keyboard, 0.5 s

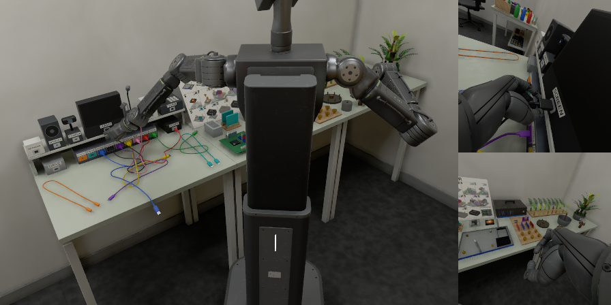R 488 674 1462, -49 87 11, 21 0 98, 8, tips 15 25 91, 15 55 92, 5 36 62, -8 34 56, -18 33 50. L -582 812 1479, -49 48 72, 69 -28 66, 11, tips 12 -29 104, 23 -57 106, 4 -48 104, -8 -34 50, -18 -34 46. Base. Camera 935, -3 54 84, 100 5 0

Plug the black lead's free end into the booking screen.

L> z26 thumb 0 2 0 index -2 -2 -1 middle -1 -3 0 ring -1 -2 4 little 1 2 2
